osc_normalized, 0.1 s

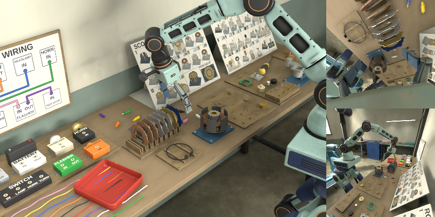R 535 132 971, -15 -25 -96, 93 -37 -5, 131. Base. Camera -227 1211 1778, 52 -67 -53, -80 -60 -2

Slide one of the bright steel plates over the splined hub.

[0.079, 0.089, -0.001, 0.080, -0.040, 0.063, -0.91, 0.000, 0.000, 0.000]
